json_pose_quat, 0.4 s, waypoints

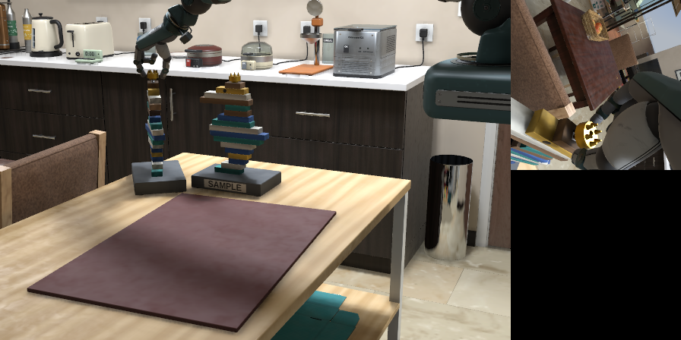R 881 -57 294, 21 -31 -93, 94 34 10, 21, tips 15 22 124, 15 72 126, 6 43 73. Base. Camera -121 1377 526, 43 -86 -27, -90 -44 -1
{"arm": {"position": [0.881, -0.057, 0.294], "rotation": [0.180, 0.572, 0.798, -0.068], "gripper": 0.021, "thumb": [0.015, 0.022, 0.124], "index": [0.015, 0.072, 0.126], "middle": [0.006, 0.043, 0.073]}, "base": [0.000, 0.000, 0.000]}

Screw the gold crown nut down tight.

{"arm": {"position": [0.877, -0.054, 0.294], "rotation": [0.360, 0.419, 0.824, -0.129], "middle": [0.006, 0.044, 0.073]}}
